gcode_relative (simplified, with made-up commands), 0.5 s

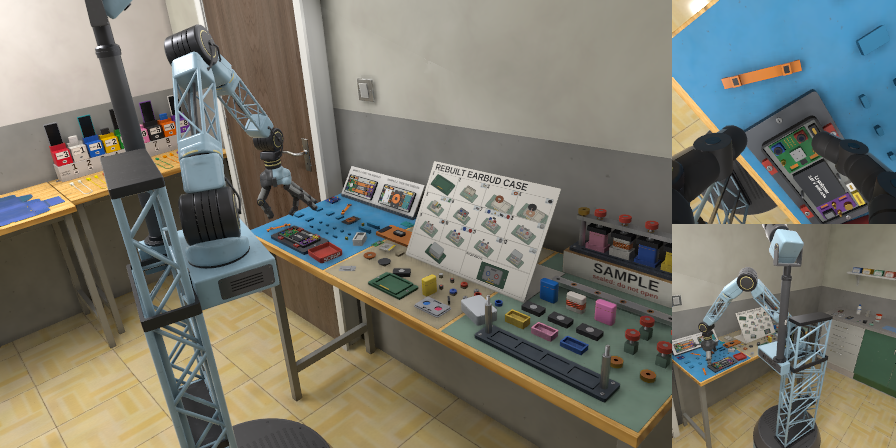R 397 515 88, 1 -1 -100, 93 -37 1, 55, tips 0 -44 176, 30 123 159, 0 35 178, -30 122 158. Camera -138 -1312 851, 34 85 -41, 90 -42 -12

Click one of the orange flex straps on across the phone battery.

G91 G1 X-2.9 Y40.6 Z-13.4 A0.1 B0.8 C13.0 S51.9
M100 (thumb) 0.0 1.2 -0.7
M100 (index) 0.0 0.3 0.6
M100 (middle) 0.0 -0.8 -0.2
M100 (ring) 0.0 -1.2 1.5
